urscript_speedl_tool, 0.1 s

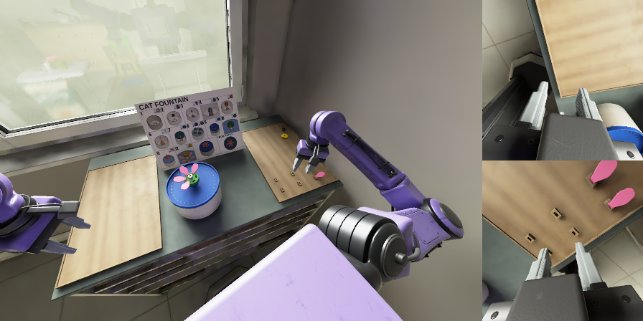R 238 505 382, -8 100 -2, 98 8 -20, 39. L -401 415 106, 0 100 0, 2 0 100, 44. Base. Head -32 50. Camera 613, 0 77 64, 100 0 0

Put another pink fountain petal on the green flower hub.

speedl(in_tool([0.189, 0.199, 0.062, 0.07, -0.11, 1.63]), a=5) # right
rq_move(141) # right
speedl(in_tool([0.000, 0.000, 0.000, 0.00, 0.00, 0.00]), a=5) # left
rq_move(135) # left
set_base([0.000, 0.000, 0.00])
set_head([0.00, 0.00])
